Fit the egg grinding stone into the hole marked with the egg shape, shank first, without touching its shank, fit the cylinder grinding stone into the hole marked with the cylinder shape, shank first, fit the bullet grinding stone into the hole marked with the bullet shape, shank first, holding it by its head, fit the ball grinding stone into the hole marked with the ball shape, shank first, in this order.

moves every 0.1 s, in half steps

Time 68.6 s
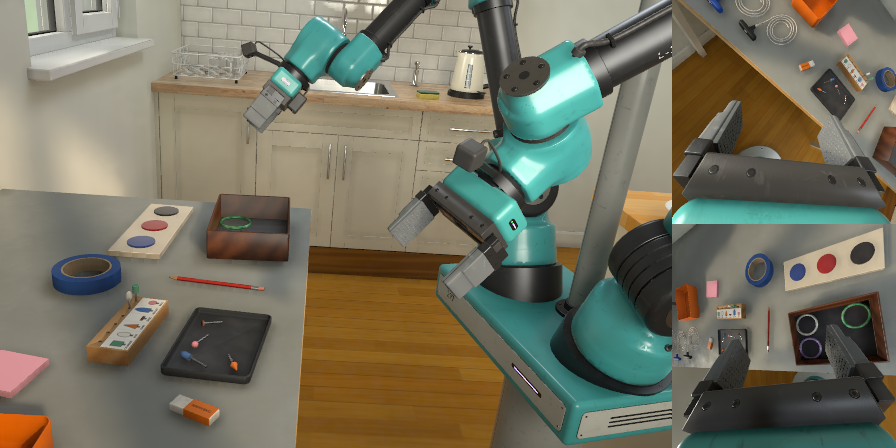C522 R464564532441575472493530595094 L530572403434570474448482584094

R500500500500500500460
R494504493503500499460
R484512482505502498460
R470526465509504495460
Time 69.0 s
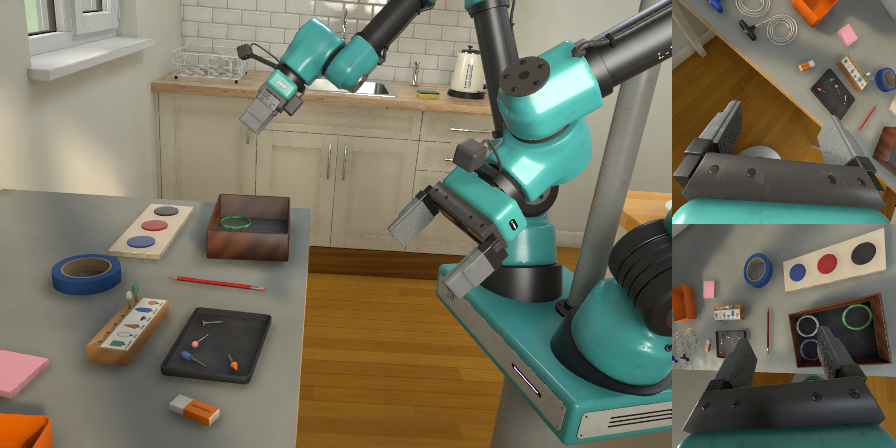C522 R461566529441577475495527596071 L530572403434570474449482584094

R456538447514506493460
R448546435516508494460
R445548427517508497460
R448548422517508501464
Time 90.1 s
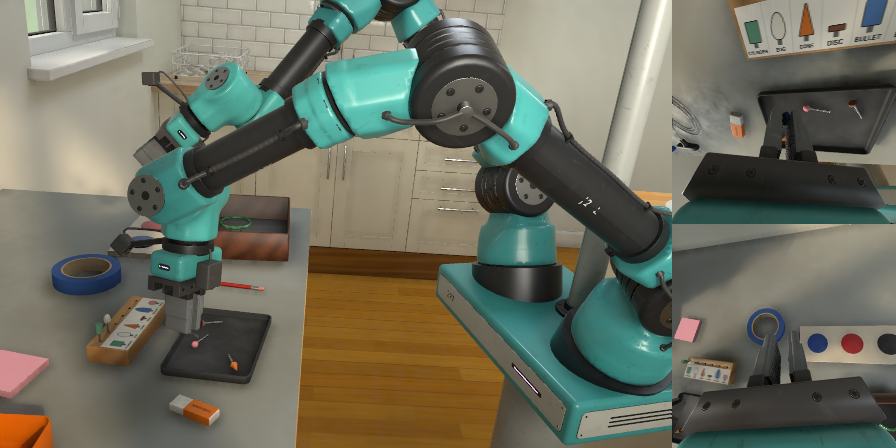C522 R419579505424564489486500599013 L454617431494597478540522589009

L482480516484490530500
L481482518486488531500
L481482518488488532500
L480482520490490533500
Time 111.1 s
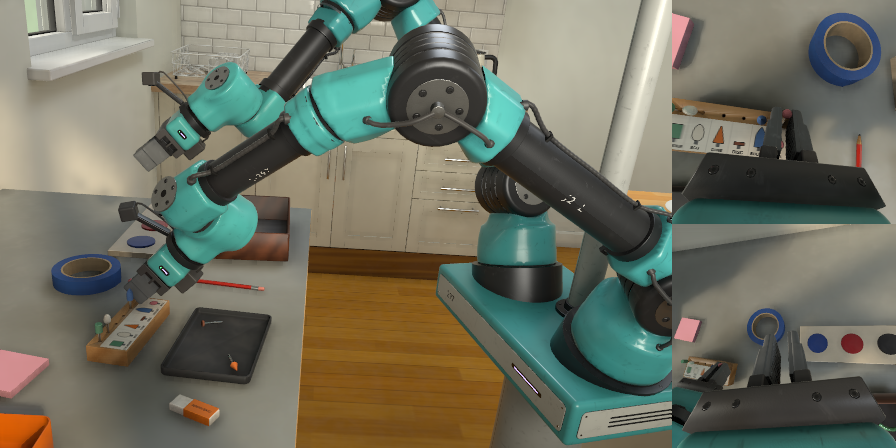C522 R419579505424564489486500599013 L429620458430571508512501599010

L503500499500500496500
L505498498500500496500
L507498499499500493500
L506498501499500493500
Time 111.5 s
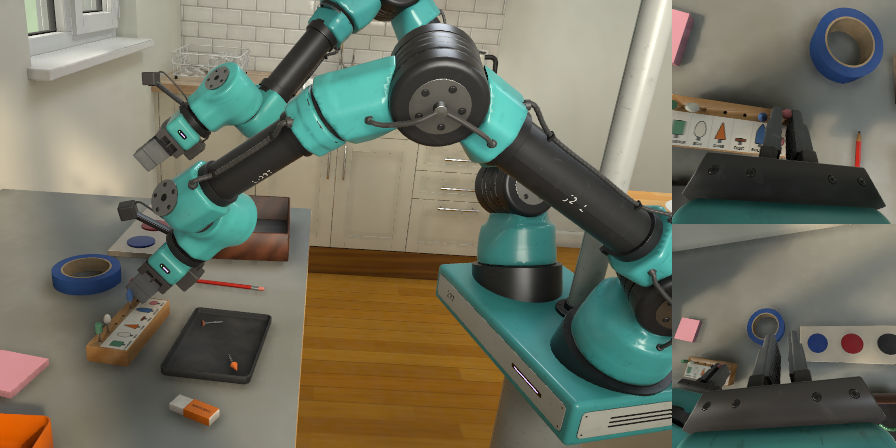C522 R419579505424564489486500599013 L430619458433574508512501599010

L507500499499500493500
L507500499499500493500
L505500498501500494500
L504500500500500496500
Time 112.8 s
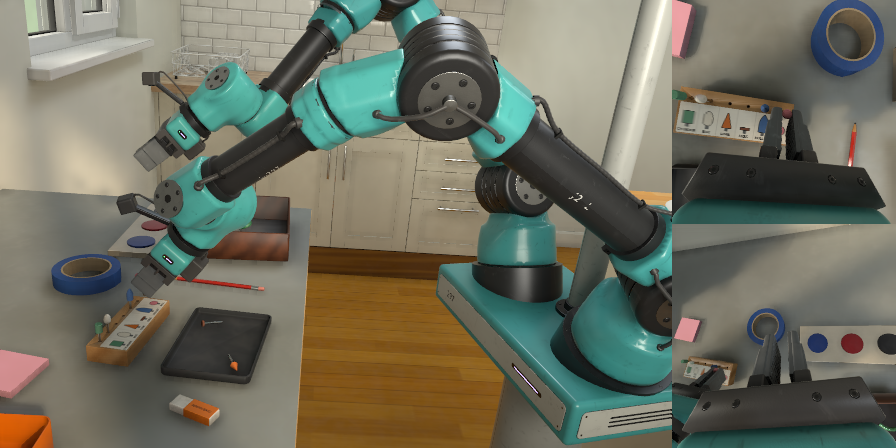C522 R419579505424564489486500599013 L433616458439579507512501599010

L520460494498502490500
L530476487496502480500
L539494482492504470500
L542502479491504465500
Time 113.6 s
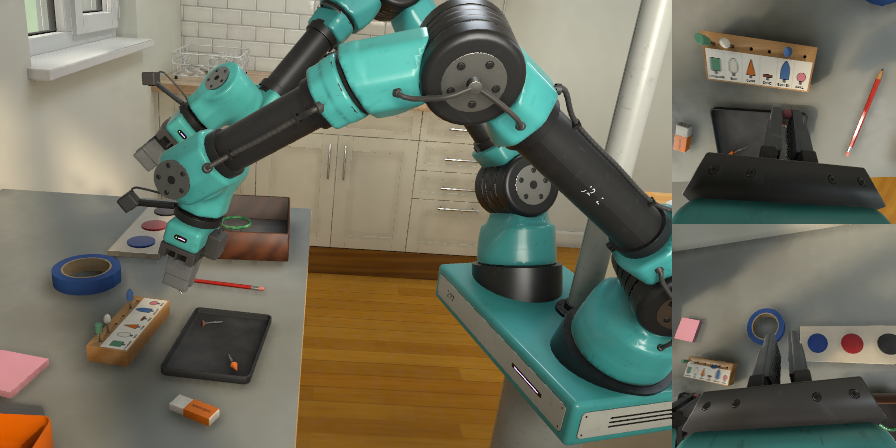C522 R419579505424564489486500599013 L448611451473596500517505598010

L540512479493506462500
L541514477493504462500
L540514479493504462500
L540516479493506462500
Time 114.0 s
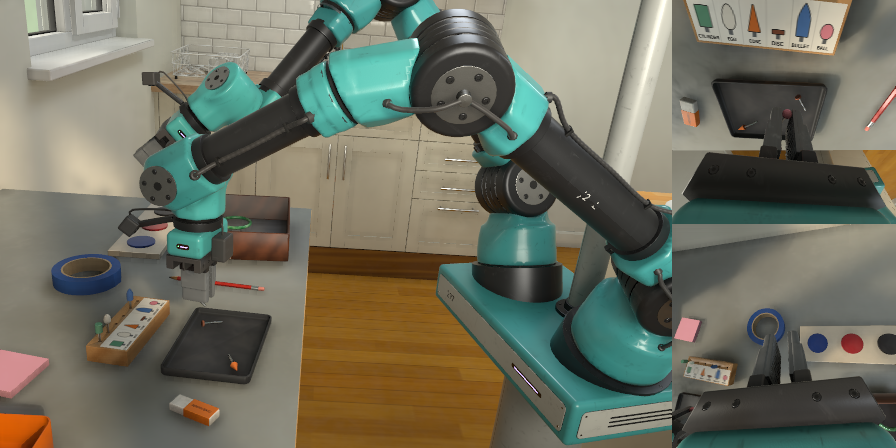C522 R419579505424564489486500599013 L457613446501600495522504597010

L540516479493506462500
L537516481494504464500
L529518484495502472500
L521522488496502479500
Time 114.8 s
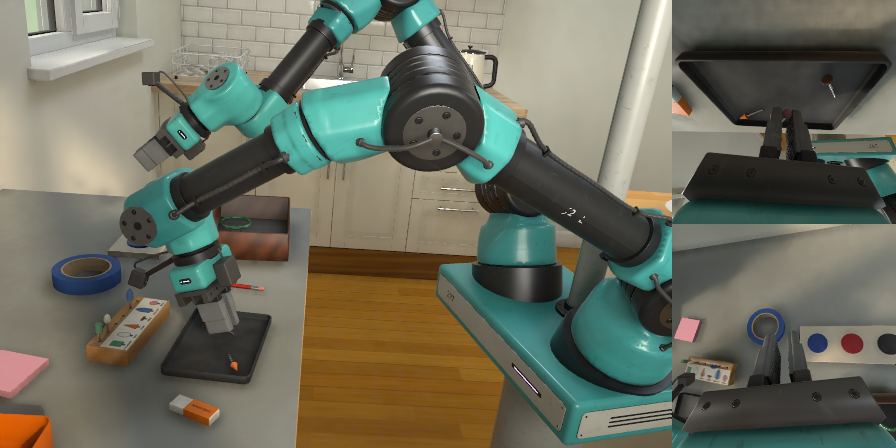C522 R419579505424564489486500599013 L468623441535593489528501596010

hold
hold
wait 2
L500508500499500497500
L500516500500500496500
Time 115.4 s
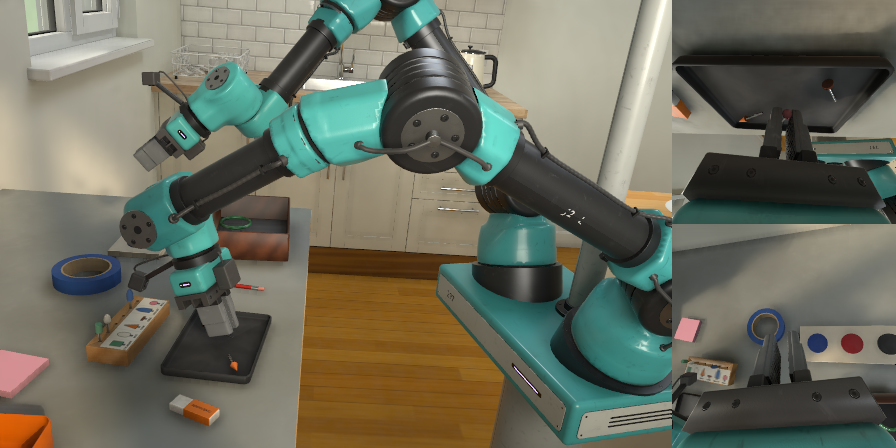C522 R419579505424564489486500599013 L468624441536593489528501596010

L500516500500500496500
L500510500499500497510
L500506500500500500508
L500502500500500500500
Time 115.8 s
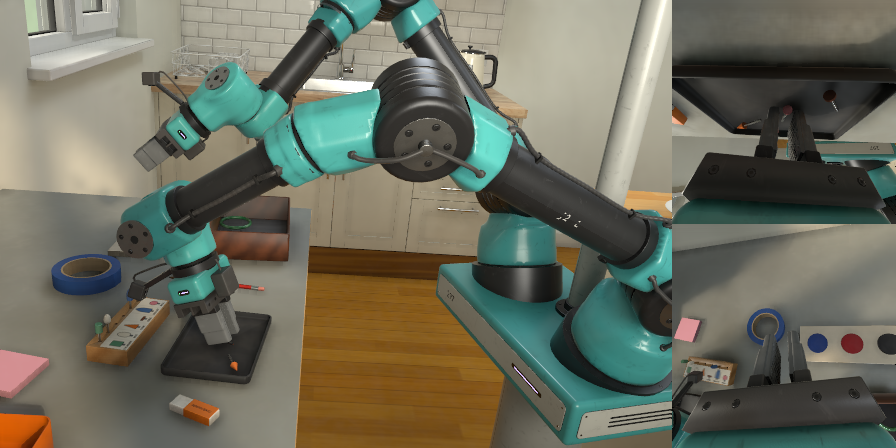C522 R419579505424564489486500599013 L468626441538592489528500596018

hold
hold
hold
L498490499501500503500
L496482500502500505500
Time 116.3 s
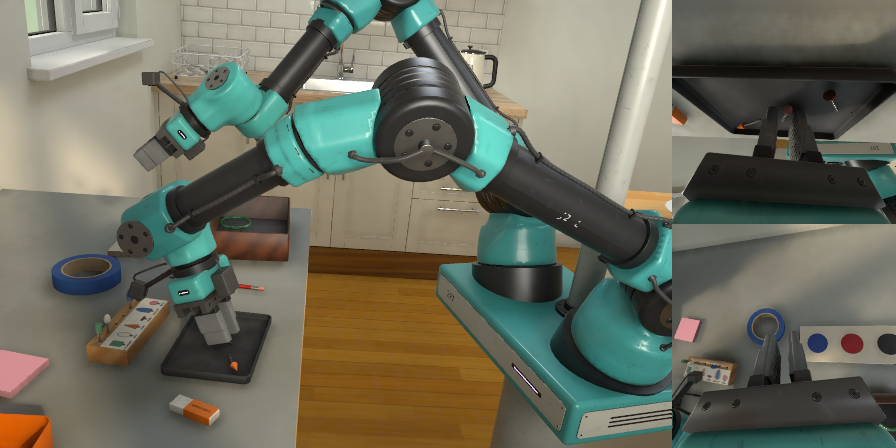C522 R419579505424564489486500599013 L468626441537592489528500596018

L488484503503500512500
L480496506505500522500
L477500507508500526500
L477498507507500527500
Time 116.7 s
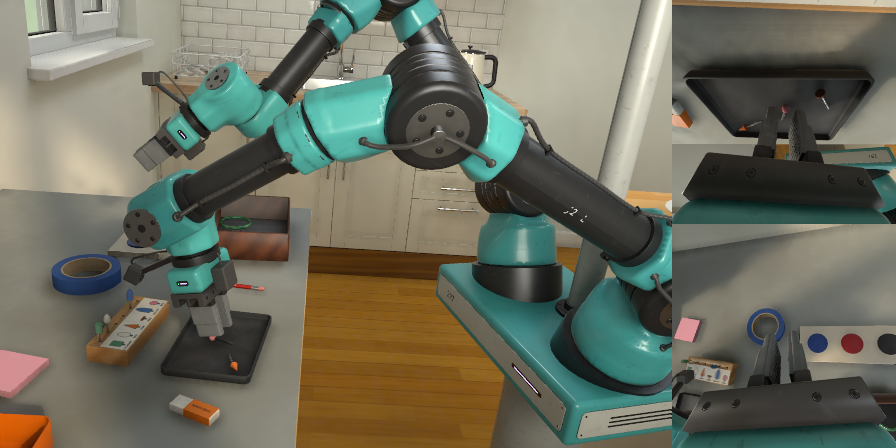C522 R419579505424564489486500599013 L464624442524597493528500596018

L480500506506500525500
L482498505506500520500
L488500503504500515500
L490500502502500510500
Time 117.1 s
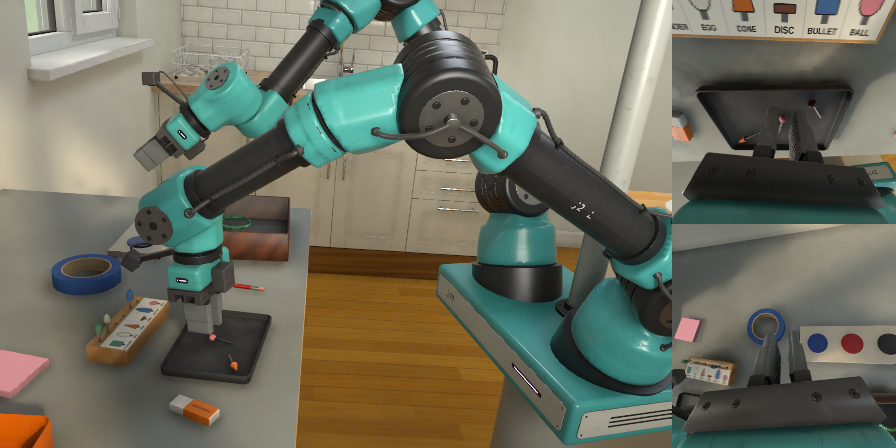C522 R419579505424564489486500599013 L460624443509600497528501596018

hold
hold
L500500500502500501500
hold
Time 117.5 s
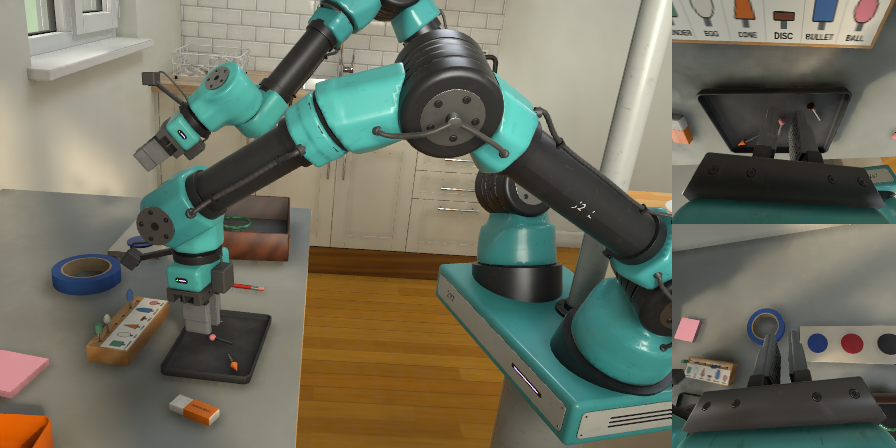C522 R419579505424564489486500599013 L460624443507600497528501596018

hold
hold
L500506500500498500500
L500514500
L500518500
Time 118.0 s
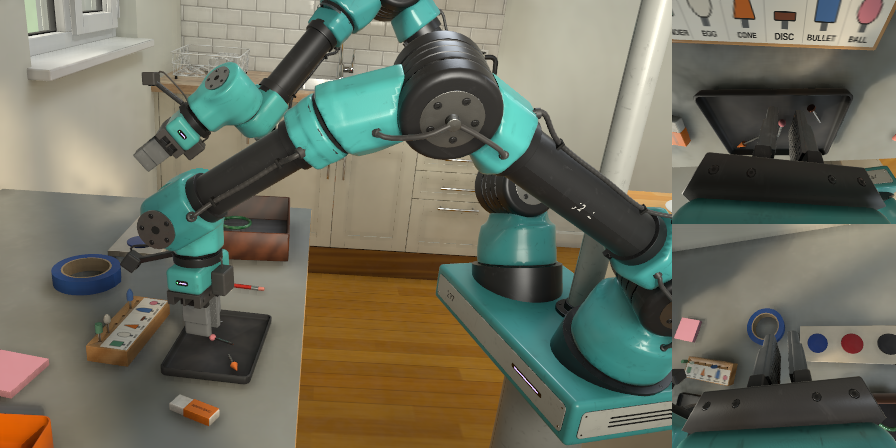C522 R419579505424564489486500599013 L460625443507600498527500596018

L500516500
L500512500
L500508500
L500504500
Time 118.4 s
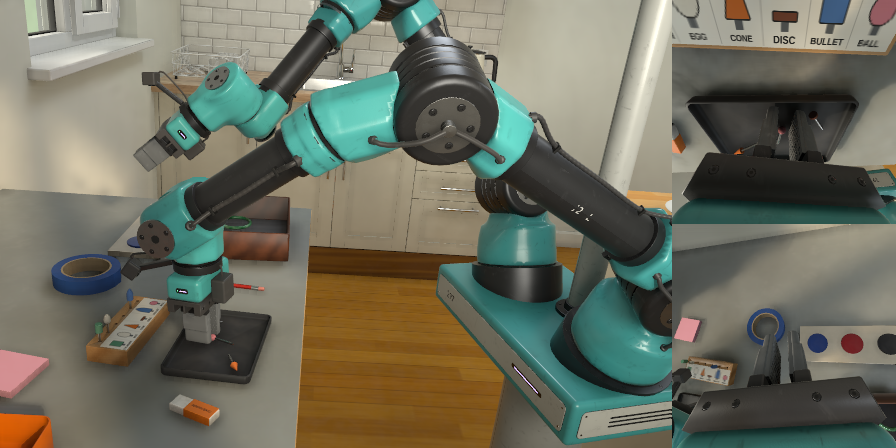C522 R419579505424564489486500599013 L460628443507600498527500596018

hold
L500500500500500500497
hold
L500500500500500500497
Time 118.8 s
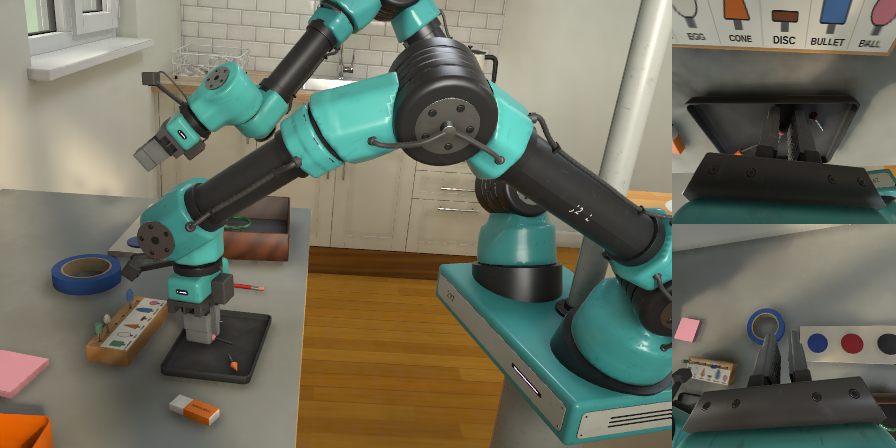C522 R419579505424564489486500599013 L460628443507600498527500596015

hold
L500500500500500500497
hold
hold
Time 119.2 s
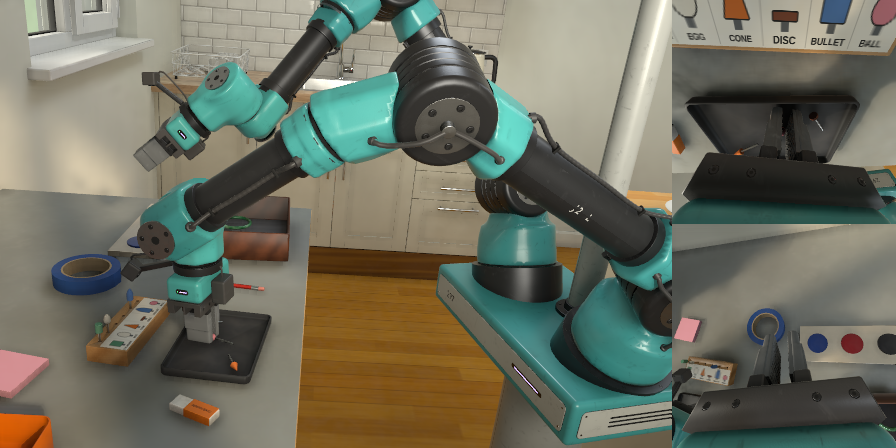C522 R419579505424564489486500599013 L460628443507600498527500596010

L500500500500500500497
hold
hold
L500482500
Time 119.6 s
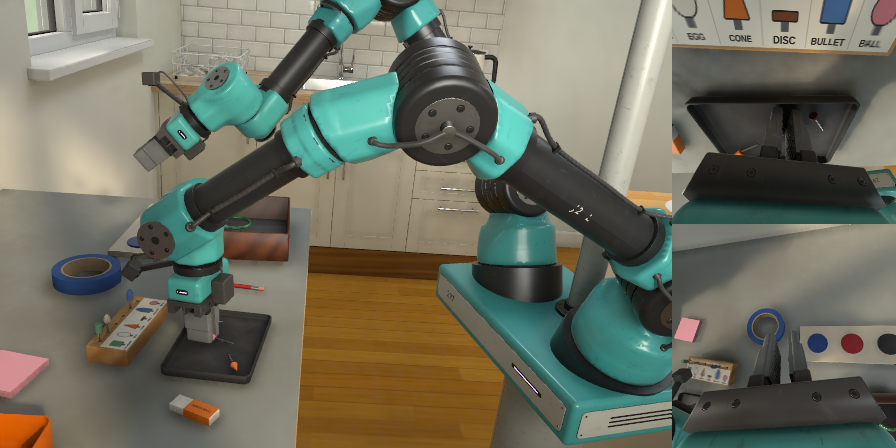C522 R419579505424564489486500599013 L460628443507600498527500596009

L500466500
L497460503498498505500
L489466504494496513500
L483466508492496523500
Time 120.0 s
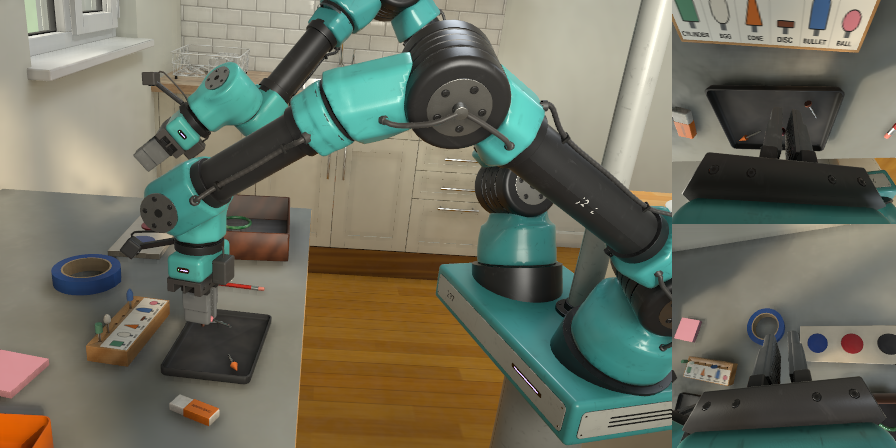C522 R419579505424564489486500599013 L458620443500600495525505597009

L477472512489494530500
L475472513489492534500
L475472513490492537500
L475472511490494537500
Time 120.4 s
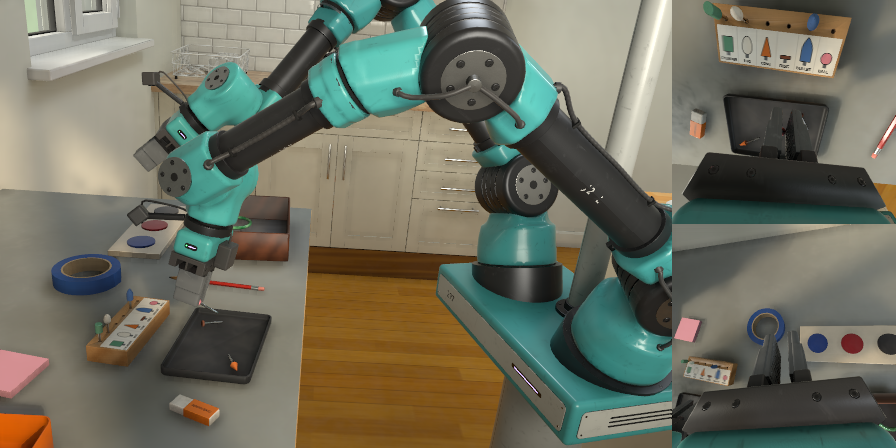C522 R419579505424564489486500599013 L453613446475596487517518597009

L475474513493494536500
L476476515495494535500
L475478513497494536500
L475478513500496539500
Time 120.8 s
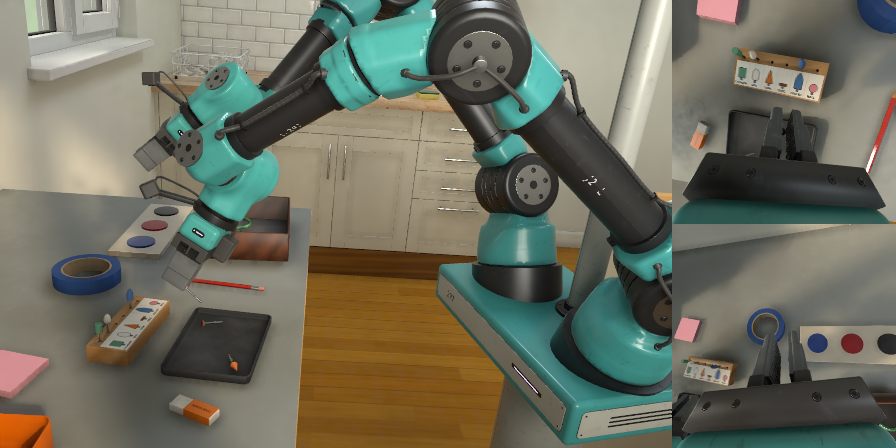C522 R419579505424564489486500599013 L447608449450585482507524597009

L476480514502498538500
L476484515503500537500
L477488512506500536500
L477490512507500534500
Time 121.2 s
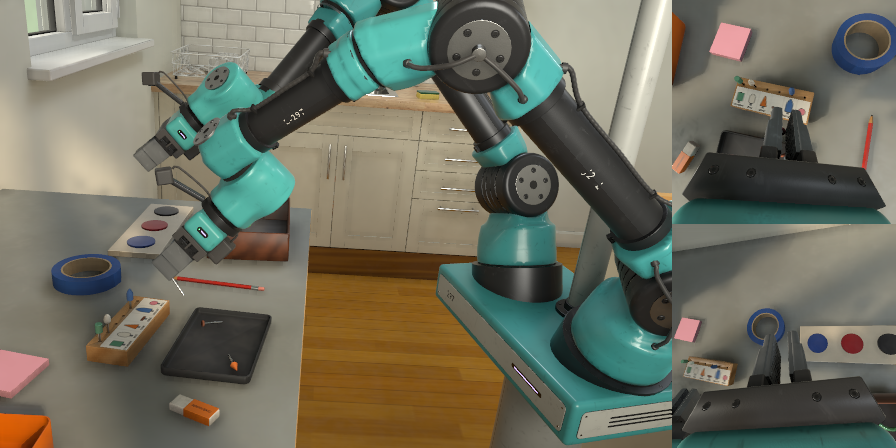C522 R419579505424564489486500599013 L442605452429568485500521598009

L480492511508502532500
L482494511508504532500
L482494510510506531500
L481496509511506529500
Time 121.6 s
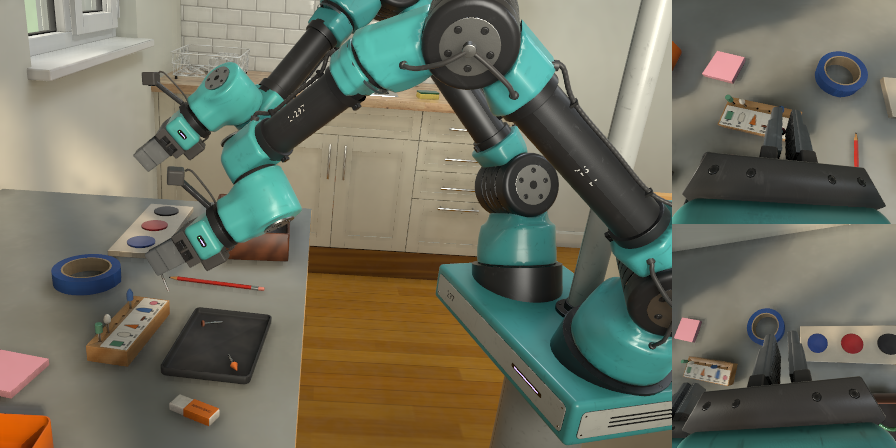C522 R419579505424564489486500599013 L437604454414551493501514599009

L481496509510508531500
L481498509512508532500
L481500509514510533500
L481500509513512530500
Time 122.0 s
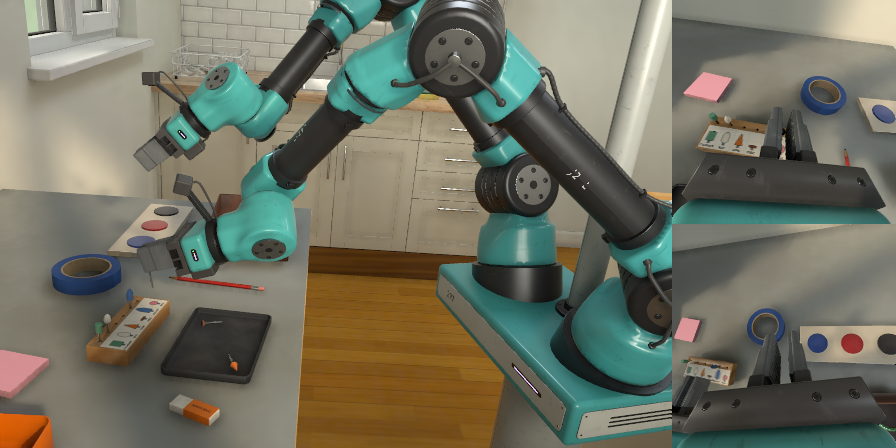C522 R419579505424564489486500599013 L433603457405531505506505600009

L483502508510510526500
L487506505508508521500
L489512504505506513500
L490518502503502508500
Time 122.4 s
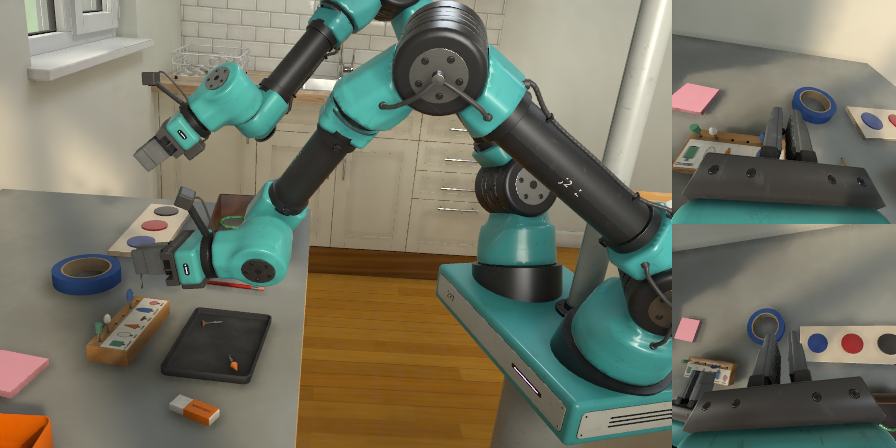C522 R419579505424564489486500599013 L430605458402518511512500599009

L491520500
L491520500
L494512499
L498504499
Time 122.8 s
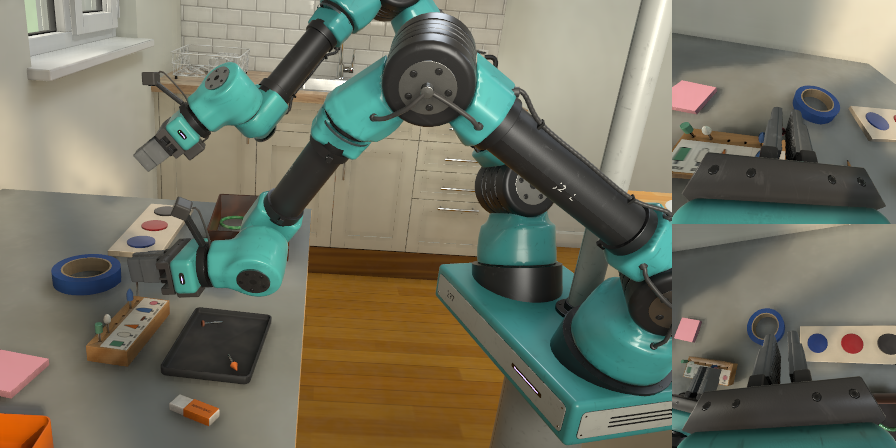C522 R419579505424564489486500599013 L429608458402517511511500599009

hold
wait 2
L499504502
L497508503
L497508501
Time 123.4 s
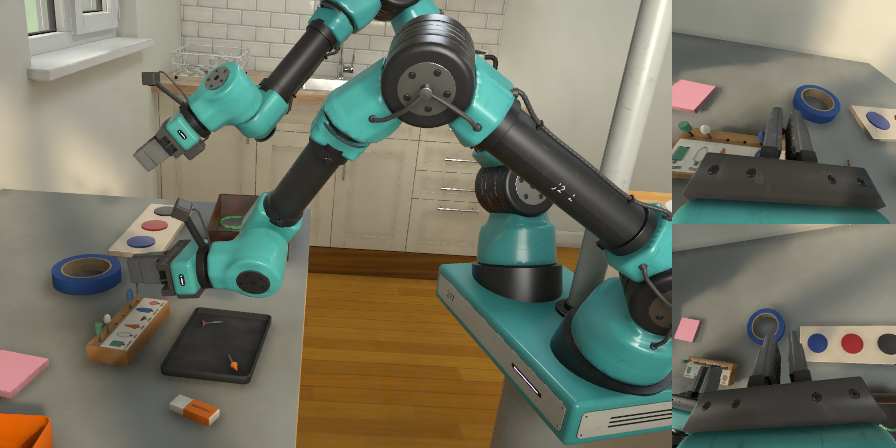C522 R419579505424564489486500599013 L429609459402517511511500599009

L500506500
L500504500
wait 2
L500500500
hold
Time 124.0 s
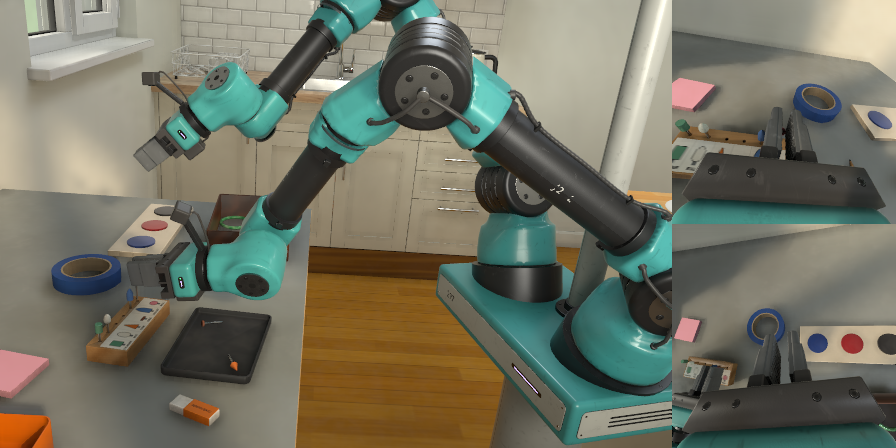C522 R419579505424564489486500599013 L429610459402517511511500599009

hold
L500502500
L500506500
L500508500
L500508500
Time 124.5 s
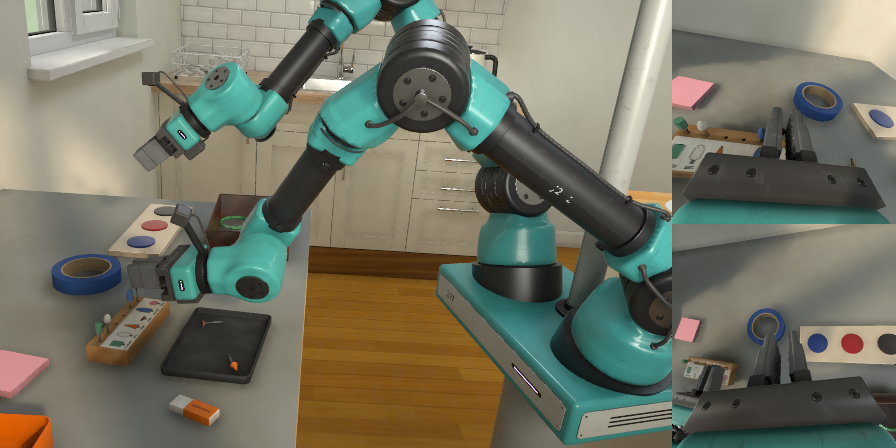C522 R419579505424564489486500599013 L429611459402517511511500599009

L500508500
L500512500
L500514500
L500512500
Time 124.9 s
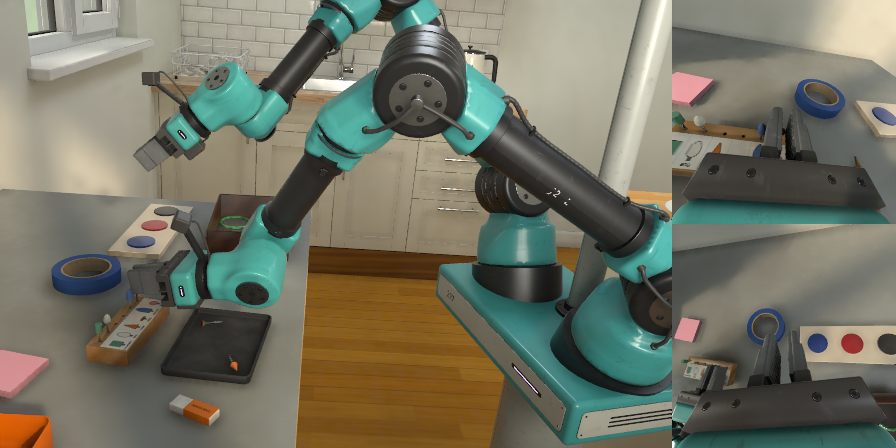C522 R419579505424564489486500599013 L429614458402517511511500599009

L500508500
hold
hold
L500500500501500498504
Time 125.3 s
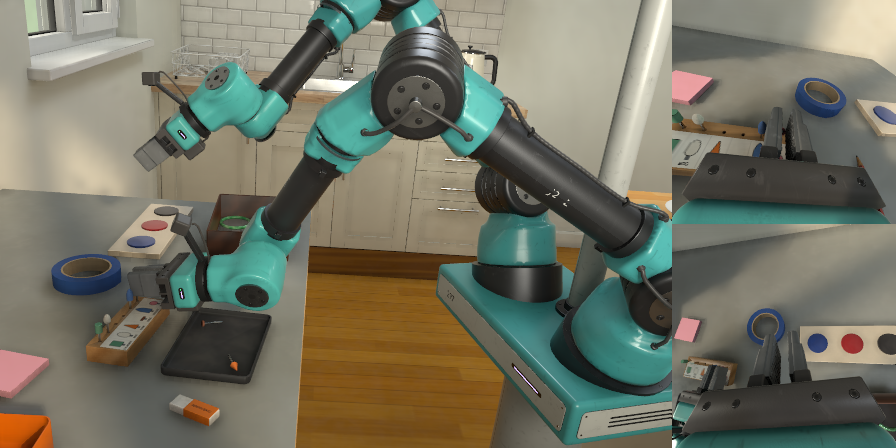C522 R419579505424564489486500599013 L429614458402517511511500599009

hold
hold
hold
L509490500
L516478498500500500540
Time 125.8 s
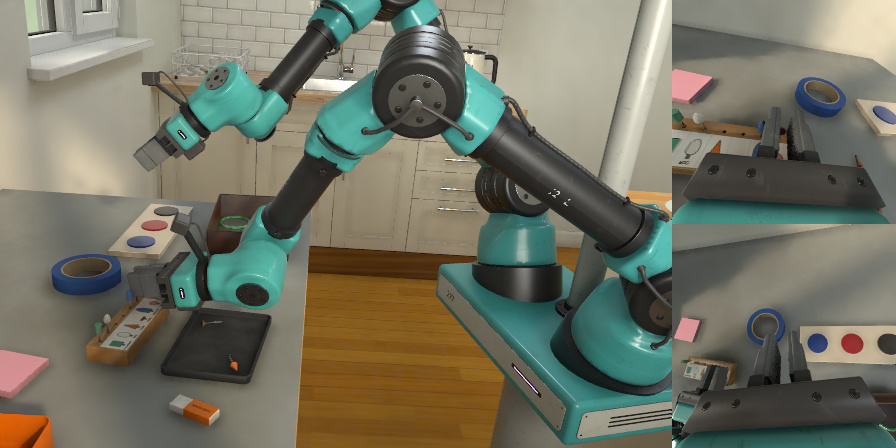C522 R419579505424564489486500599013 L429614458402518511511500599013

L521470496500500500540
L522468490500498496540
L522466479500494489540
L521462468499490482540
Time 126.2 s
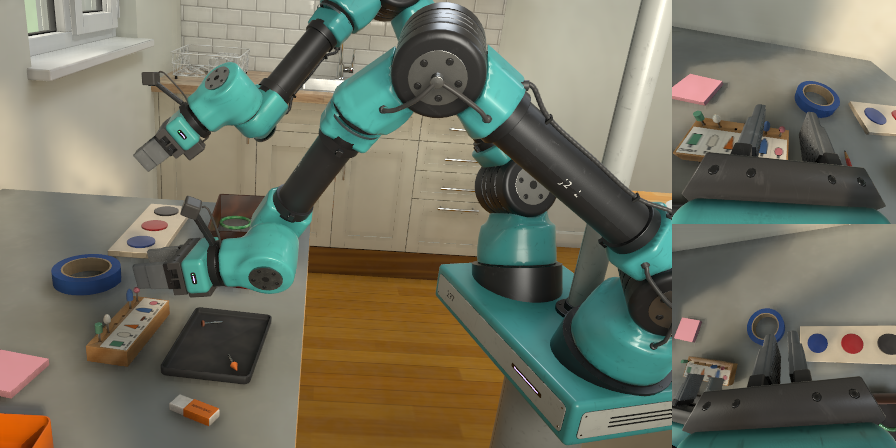C522 R419579505424564489486500599013 L434607456403521509509499600049

L522456455500488476540
L525454450500486471537
L524456452500486471500
L521460459501486474500
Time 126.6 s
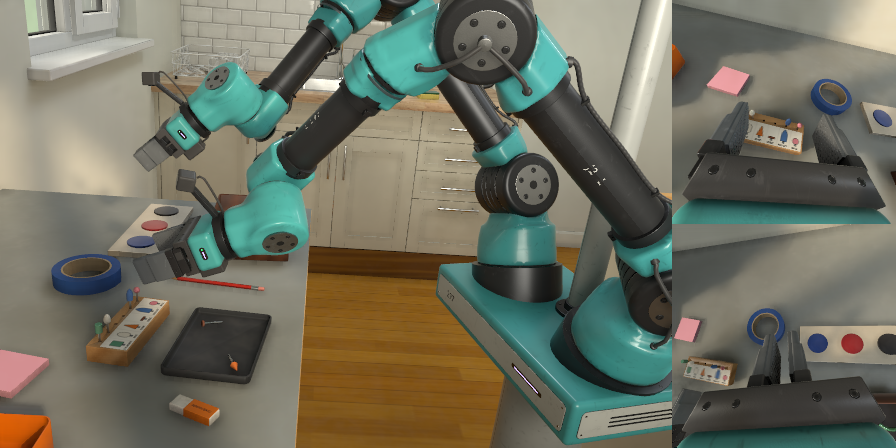C522 R419579505424564489486500599013 L439597446408539499499499600085

L518466464501488478500
L515472472499492482500
L509480480499494487500
L506486487500496491500
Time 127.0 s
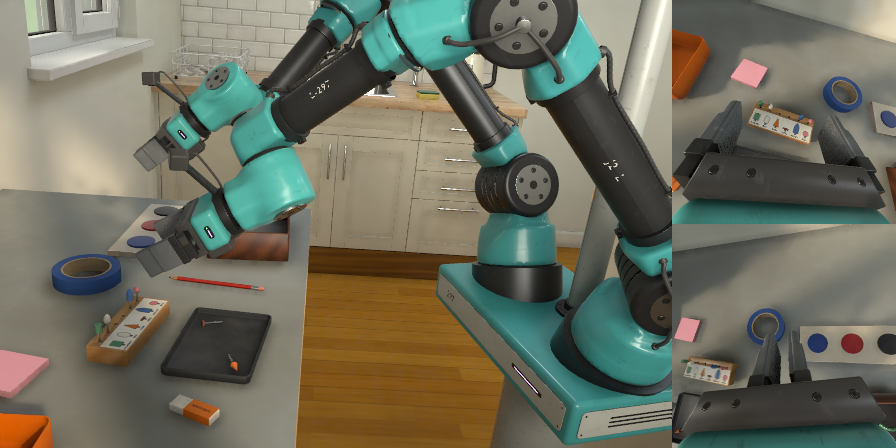C522 R419579505424564489486500599013 L442591440414551493491500600094

L503494493
L501498498501500498500
L500502500
hold
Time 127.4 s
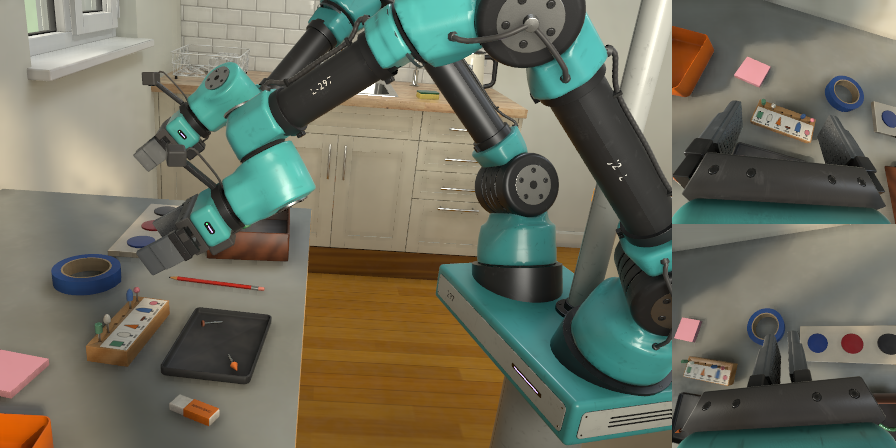C522 R419579505424564489486500599013 L443590439416553492491500600094

hold
hold
R500500500500500500540
R500500500500500500540
R500500500500500500540
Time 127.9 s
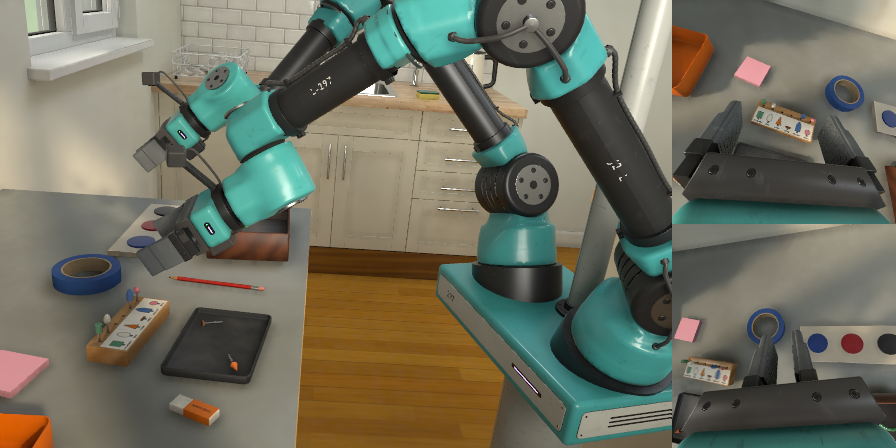C522 R419579505424564489486500599026 L443590439416553492491500600094

R500500500500500500540
R500500500500500500540
R500500500500500500540
R500500500500500500540
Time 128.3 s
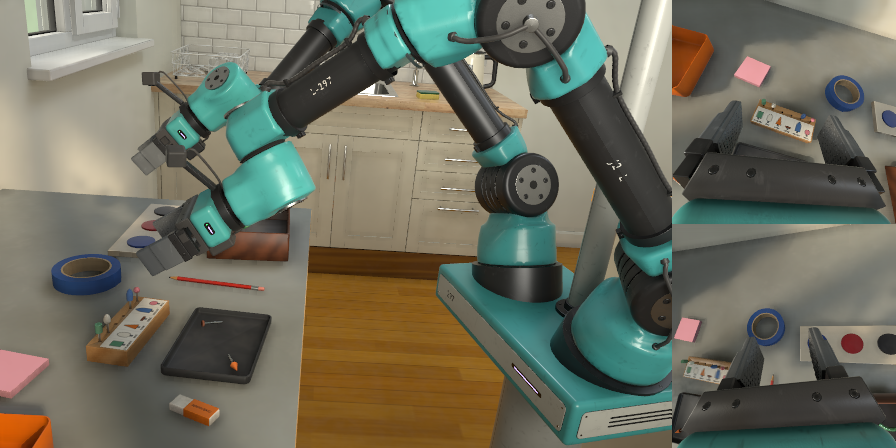C522 R419579505424564489486500599062 L443590439416553492491500600094

R500500500500500500533
hold
hold
hold
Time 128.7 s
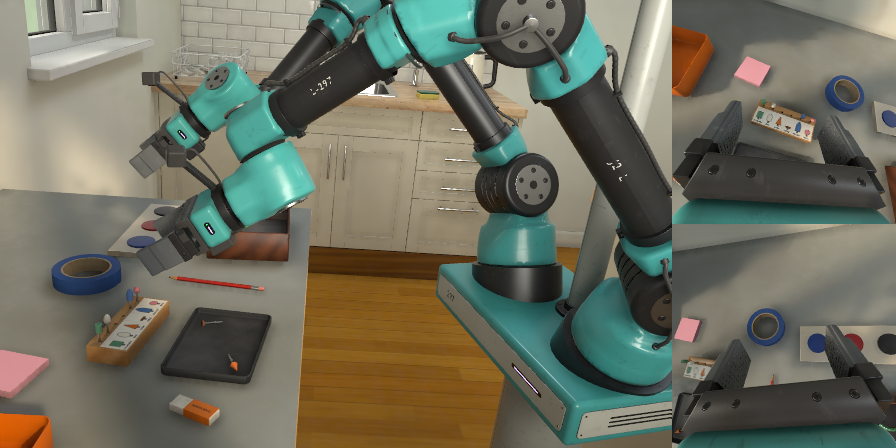C522 R419579505424564489486500599094 L443590439416553492491500600094

hold
hold
hold
hold
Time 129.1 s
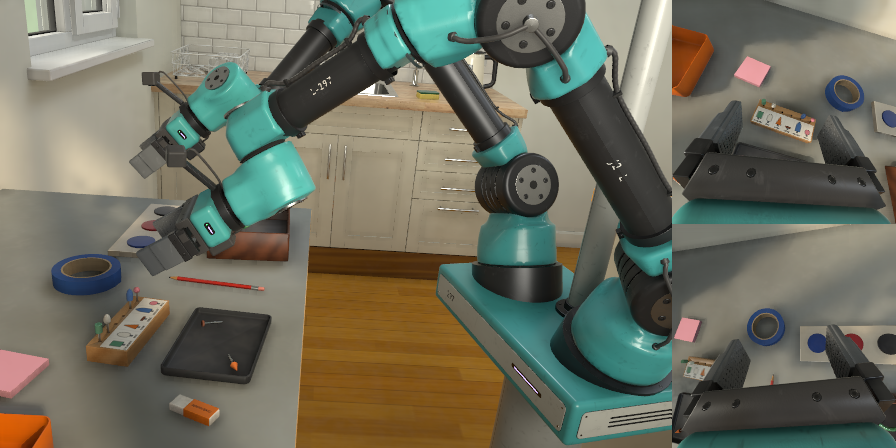C522 R419579505424564489486500599094 L443590439416553492491500600094

hold
hold
hold
hold
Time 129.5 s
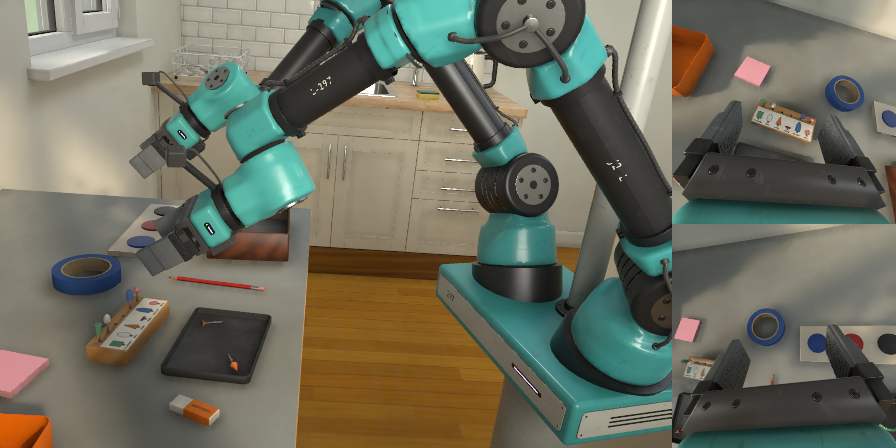C522 R419579505424564489486500599094 L443590439416553492491500600094

done
